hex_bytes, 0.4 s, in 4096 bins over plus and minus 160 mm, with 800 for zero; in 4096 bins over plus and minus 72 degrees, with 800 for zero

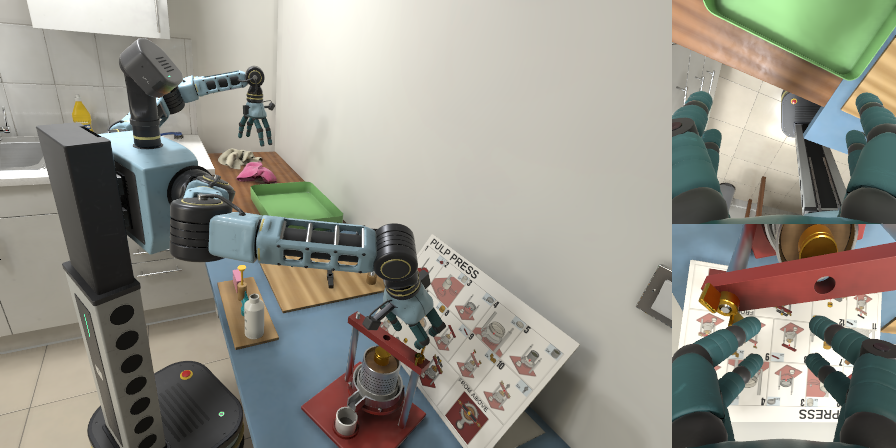R 197 483 555, 36 89 27, -59 0 81, 38, tips 18 -26 131, 19 28 131, -19 28 131, -19 -27 131. L -273 376 1425, 0 100 0, 75 0 -66, 112, tips 19 66 131, 19 -66 131, -19 -66 131, -19 66 131. Base. Camera 1508, 4 45 89, 100 -10 0

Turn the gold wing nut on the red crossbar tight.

7D278E818800800800A028047E6800800800800800800800800800800800800800800800800000800800800800800800800800800800800800800800800
